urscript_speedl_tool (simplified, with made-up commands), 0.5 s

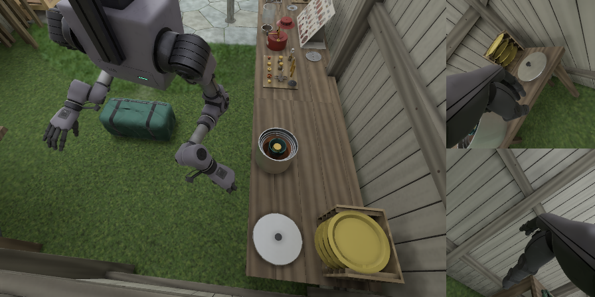R -679 773 502, -36 83 -42, -5 -47 -88, 96, tips 15 -12 123, 26 105 124, 5 106 125, -16 106 122, -40 102 103. L -5 864 322, 11 99 9, -86 4 52, 18, tips 15 -30 124, 22 -63 125, 5 -63 125, -11 -40 66, -27 -38 60. Base. Camera 1867, -1 86 51, 100 2 0

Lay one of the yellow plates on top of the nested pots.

right: speedl(in_tool([0.000, 0.000, 0.000, 0.00, 0.00, 0.00]), a=5)
right: rq_move(0)
right: set_thumb([0.000, 0.000, 0.000])
right: set_index([0.000, 0.000, 0.000])
right: set_middle([0.000, 0.000, 0.000])
right: set_ring([0.000, 0.000, 0.000])
right: set_little([0.000, 0.000, 0.000])
left: speedl(in_tool([-0.043, -0.095, 0.066, 0.12, -0.79, 1.12]), a=5)
left: rq_move(207)
left: set_thumb([0.000, 0.000, 0.000])
left: set_index([0.000, 0.000, 0.000])
left: set_middle([0.000, 0.000, 0.000])
left: set_ring([0.000, 0.000, 0.000])
left: set_little([0.000, 0.000, 0.000])
set_base([0.000, 0.000, 0.000])
